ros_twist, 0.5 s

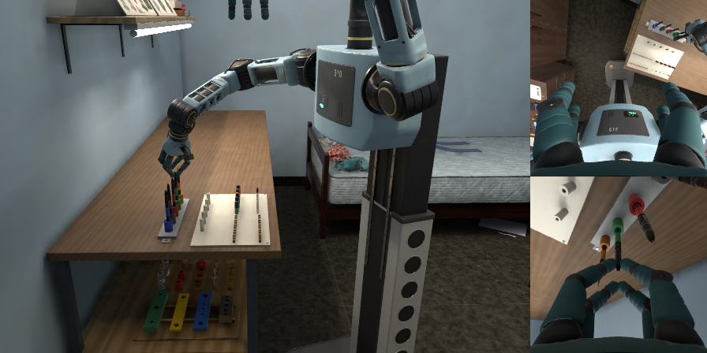R 492 -379 141, 15 -37 -92, 93 36 1, 3, tips 19 -10 131, 19 9 131, -19 5 131, -19 -7 131. L 348 17 620, 0 0 -100, 0 -100 0, 112, tips 19 66 131, 19 -66 131, -19 -66 131, -19 66 131. Base. Camera 635 983 614, -30 -89 -35, -95 32 0

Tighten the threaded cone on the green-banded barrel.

right_twist: {linear: {x: -0.027, y: 0.007, z: 0.000}, angular: {x: -0.01, y: 0.00, z: -2.05}}
right_gripper: {position: 0.000}
right_thumb: {thumb_x: 0.000, thumb_y: 0.000, thumb_z: 0.000}
right_index: {index_x: 0.000, index_y: 0.000, index_z: 0.000}
right_middle: {middle_x: 0.000, middle_y: 0.000, middle_z: 0.000}
right_ring: {ring_x: 0.000, ring_y: 0.000, ring_z: 0.000}
left_twist: {linear: {x: 0.000, y: 0.000, z: 0.000}, angular: {x: 0.00, y: 0.00, z: 0.00}}
left_gripper: {position: 0.112}
left_thumb: {thumb_x: 0.000, thumb_y: 0.000, thumb_z: 0.000}
left_index: {index_x: 0.000, index_y: 0.000, index_z: 0.000}
left_middle: {middle_x: 0.000, middle_y: 0.000, middle_z: 0.000}
left_ring: {ring_x: 0.000, ring_y: 0.000, ring_z: 0.000}
cmd_vel: {linear: {x: 0.000, y: 0.000}, angular: {z: 0.000}}
